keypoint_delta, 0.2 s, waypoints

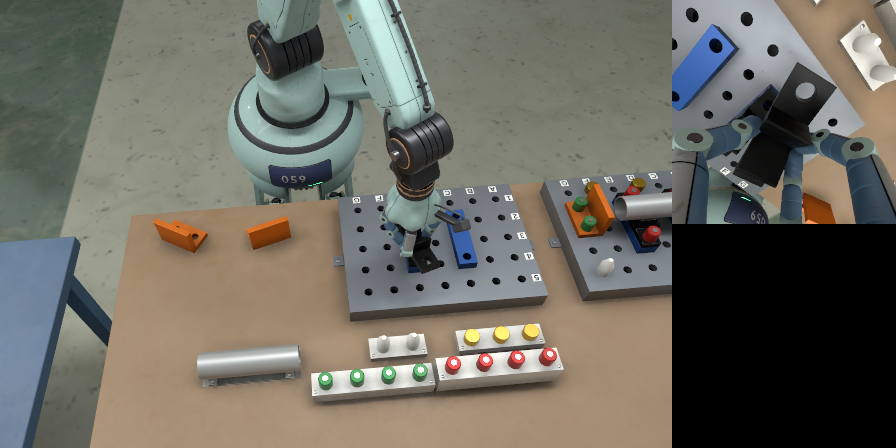R 111 814 551, 3 100 0, -92 2 -39, 27, tips 0 -31 147, 8 15 141, -7 15 140. Base. Camera 961, -2 81 59, 100 3 0

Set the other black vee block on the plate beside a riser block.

R542506527490500491514500509t500529487i489483490m510484491 B500500500
